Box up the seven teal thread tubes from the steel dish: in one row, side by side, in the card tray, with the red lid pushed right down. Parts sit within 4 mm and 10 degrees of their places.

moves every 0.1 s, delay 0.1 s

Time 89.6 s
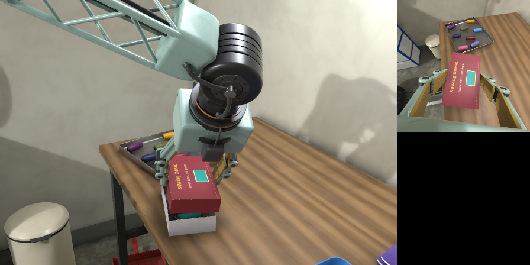C522 R497591422482582554598509518103e404481352

hold
hold
R500506500
R500512500
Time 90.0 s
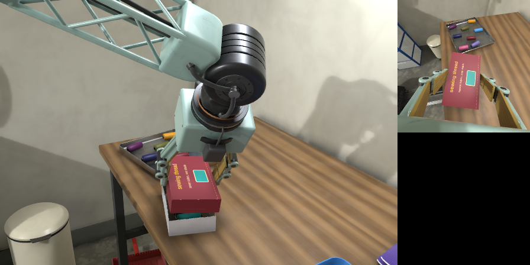C522 R497591422481582554598510519103e405482352

R500514501
R500510500
R499505500
R498502499
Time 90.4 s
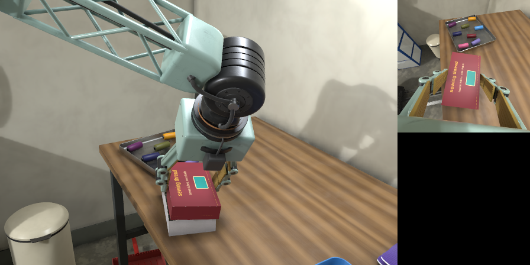C522 R497596422481582554598510519103e406484352

R496500500500500499500
R495500500
R496499502
R498500503
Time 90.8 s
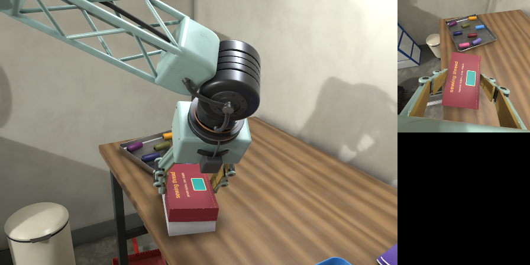C522 R495597422482582555598509519103e405481352

R499500504
R499500504
R499499503
R498500501
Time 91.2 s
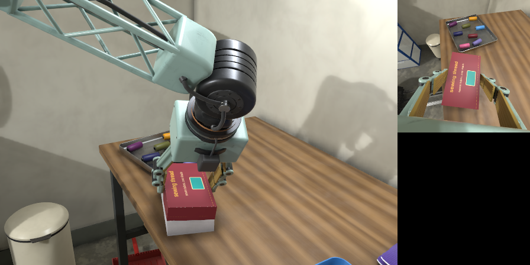C522 R495597423482582554598509519103e404481353

R498502500500500499500
R498503500501500497500
R497503500501500496500
R497503500500501495500
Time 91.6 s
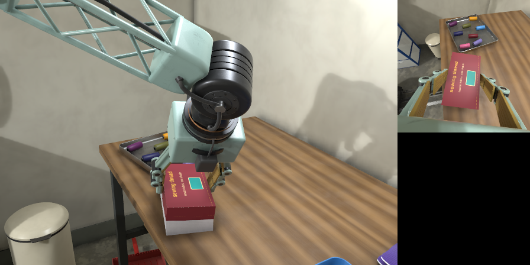C522 R494597424484582555598506519103e403478352

R498504501498501495500
R498504501496500495500
R499504502495500497500
R499504502495500498500
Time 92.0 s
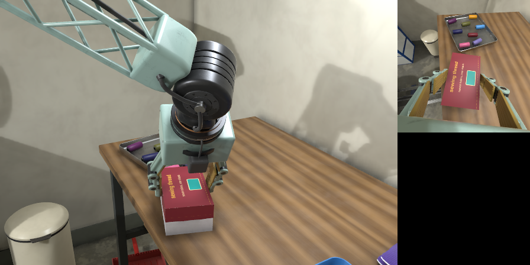C522 R493599424490584553598500518103e400473354

R500505501495500499500
R500505501
R500505501498500500500
hold
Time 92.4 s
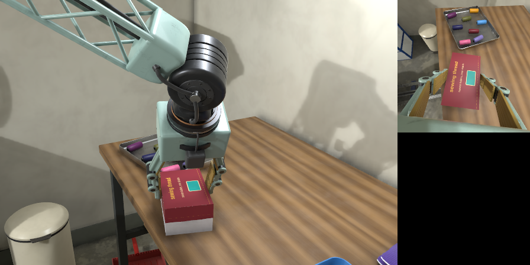C522 R493600424491587549598500518103e399473356

hold
hold
R500501500500500500515
hold
hold
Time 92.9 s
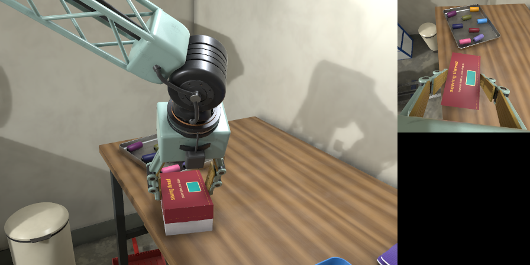C522 R493601424491587548598500518103e399473356

hold
hold
hold
R500493500
R500482500
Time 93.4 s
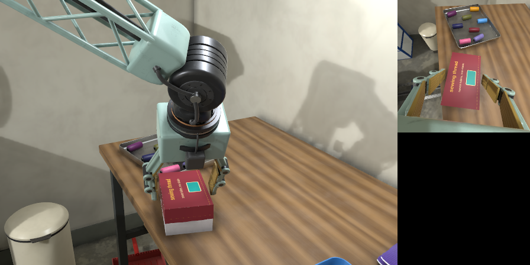C522 R493601424491587548598500518118e399473356

R499476502496500499500
R499481504489500498500
R498490507483500497460
R499498507481500497460
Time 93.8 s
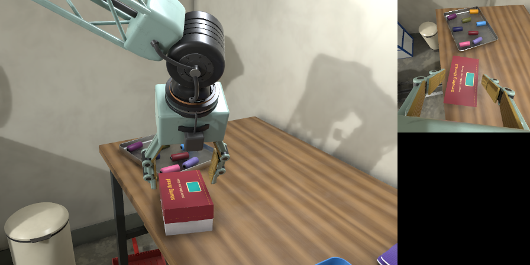C522 R493593425493591540598499518118e394468361

R499501507480500497460
R499503507480500497460
R499504506484500497469
R500508503491500498500
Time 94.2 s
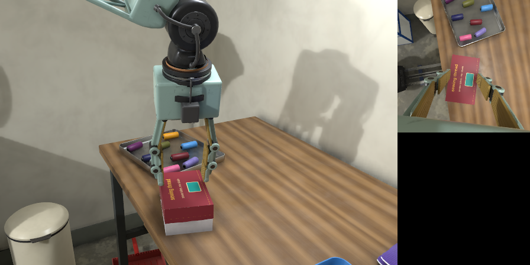C522 R492593428497599515598500518073e391471374

R501512500
R501512500
R500512500
R500513500
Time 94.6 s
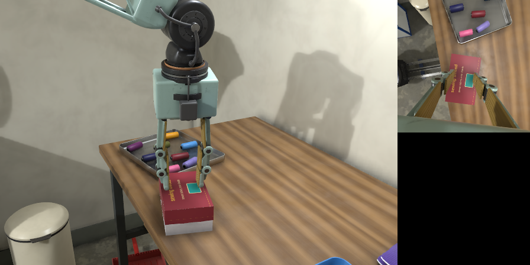C522 R492597429498599510598500518063e392473376

R500514500
R499514500
R499512500
hold
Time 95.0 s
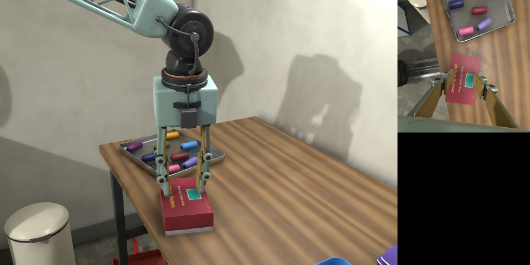C522 R492601428498599510598500518063e393474376

hold
R500494500
R500480500501500500500
R500463495505500501500
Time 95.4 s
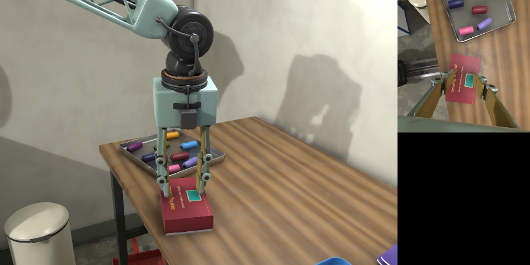C522 R492598429498599510598500518063e392473376

R501456489509500502525
R504459478513500502500
R505466473516499503500
R505474472516500504500
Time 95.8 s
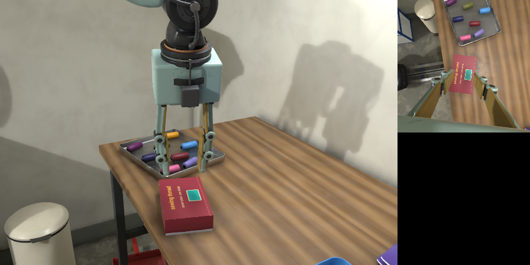C522 R493581421496597526598499518076e390463363

R505482478513500503500
R503489486508500502500
R501493492505500502500
hold
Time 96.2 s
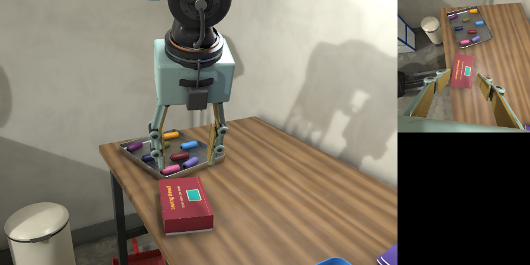C522 R495575414493592538598499518088e392461353

R500500499
hold
hold
hold
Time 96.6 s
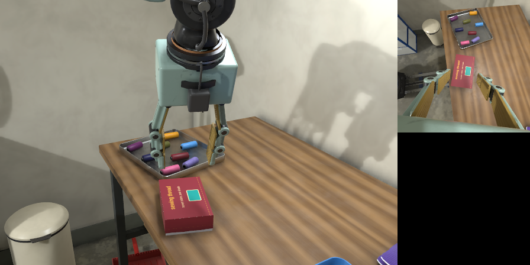C522 R495575414493592539598500518088e392461353

hold
hold
hold
hold
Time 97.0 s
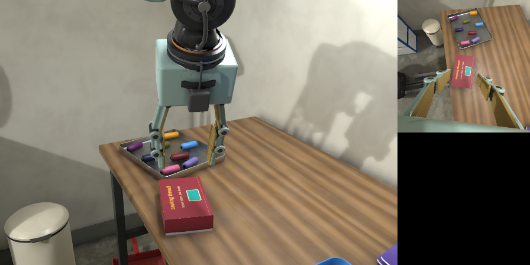C522 R495575414493592539598500518088e392461353

hold
hold
hold
hold
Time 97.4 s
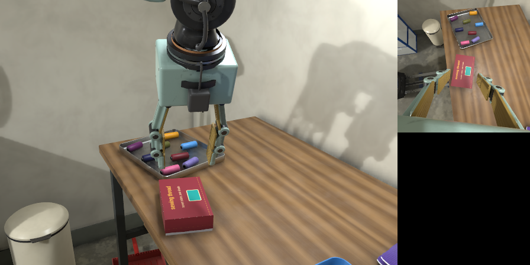C522 R495575414493592539598500518088e392461353

done
